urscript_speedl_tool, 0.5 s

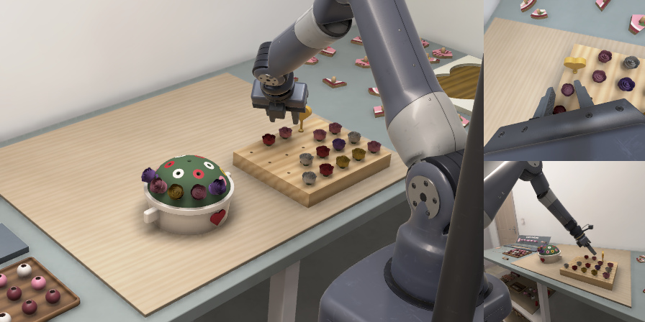R 119 784 1571, 17 80 58, 97 -4 -23, 40. Base. Camera 881, 2 50 87, 100 -3 0

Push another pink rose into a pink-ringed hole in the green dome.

speedl(in_tool([-0.033, 0.007, 0.059, 0.02, 0.01, 0.07]), a=5)
rq_move(162)
set_base([0.000, 0.000, 0.000])
